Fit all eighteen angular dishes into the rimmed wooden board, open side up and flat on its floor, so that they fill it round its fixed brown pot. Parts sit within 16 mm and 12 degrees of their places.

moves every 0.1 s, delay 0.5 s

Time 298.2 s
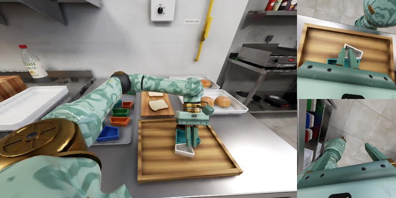C534 R599557203499600500564500423110e594518132 L539591310496582443400498504015e468545350 E550534

L453502551513503499500
L453501551513503499500
L452501551513504499500
L452501552513504499500
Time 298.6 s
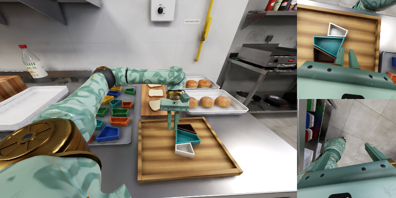C534 R599557203499600500564500423110e594518132 L520590330496590457400499508015e450542349 E550534

L453501552513504499500
L453501551513504498500
L455501549512503498500
L462502541510502499500
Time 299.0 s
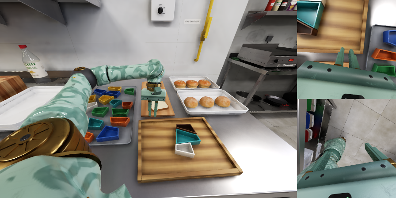C534 R599557203499600500564500423110e594518132 L500590352497597474401500513015e432542345 E550534

L471503531508502499500
L484506518505502500500
L493508508503501500500
hold
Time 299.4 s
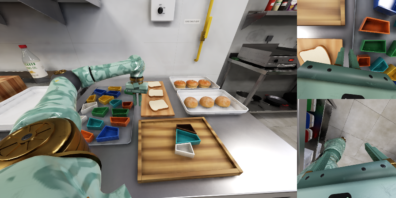C534 R599557203499600500564500423110e594518132 L480591374499600492402501518015e419543339 E550534

L499501500
L499500500
hold
hold
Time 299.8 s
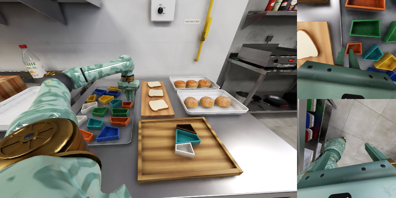C534 R599557203499600500564500423110e594518132 L472593382500600499402500520015e416543337 E550534

L500500500
L500504500
L499509500
L499514501500499501500
L499517501
L500515500
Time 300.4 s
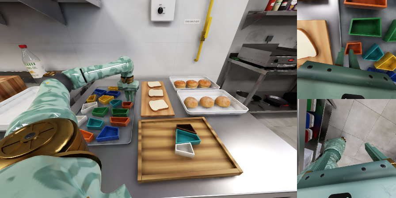C534 R599557203499600500564500423110e594518132 L472594383500600500402500520015e415543337 E550534

L499512500
L499507499
L500503500
L500501500
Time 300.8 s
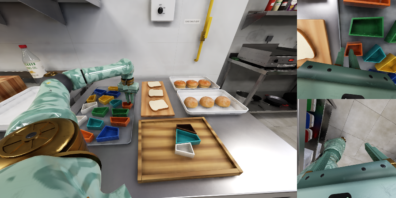C534 R599557203499600500564500423110e594518132 L471598383499600500402499519015e416544337 E550534

L500500500500500500485
hold
hold
hold
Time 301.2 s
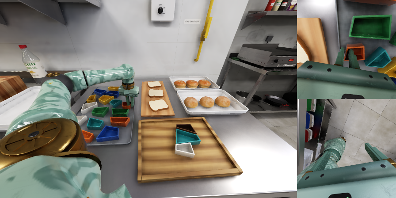C534 R599557203499600500564500423110e594518132 L471603383499600500402499519015e416544337 E550534

L500499499
L500494499
L499487500
L499476500500502500500
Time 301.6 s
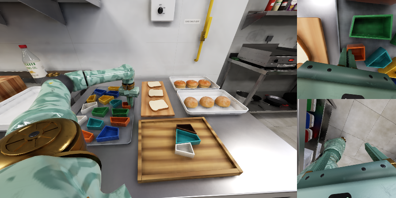C534 R599557203499600500564500423110e594518132 L471603383499600500402499519003e416544337 E550534

L500467500500506500500
L500467499500514500500
L500474499500523500500
L500485500500532500500
L500494500500537500500
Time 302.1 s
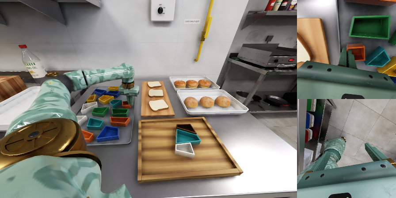C534 R599557203499600500564500423110e594518132 L471599383499600500402499520003e416544337 E550534

L500498500500540500500
L500499500500540500500
L500499500501540500500
L501499499501540500500
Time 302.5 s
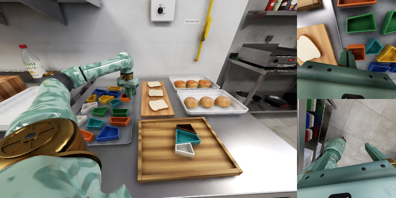C534 R599557203499600500564500423110e594518132 L471587383500600500411500545003e416543337 E550534

L503500497500540500500
L508500494500541500500
L521499487501541500500
L534499480501540500500
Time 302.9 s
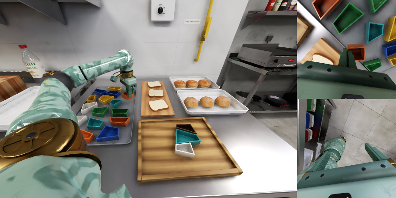C534 R599557203499600500564500423110e594518132 L471586383500600500452500588003e416543337 E550534

L544499473500540500500e521498513
L551500468499541500500e528496515
L554499467500540500500
L554499467500540500500
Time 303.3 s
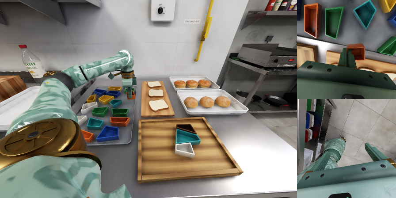C534 R599557203499600500564500423110e594518132 L474586381500600501512499599003e418543338 E550534

L554499466500540500500
L554500466499540499500
L553499467499540499500
L551499469500538499500
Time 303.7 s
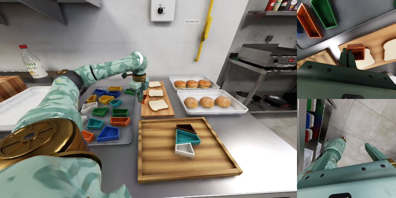C534 R599557203499600500564500423110e594518132 L495586369500600500567500574003e430542344 E550534

L542500474500531499500
L531502481500523499500
L518503489500513499500
L507504496500505500500
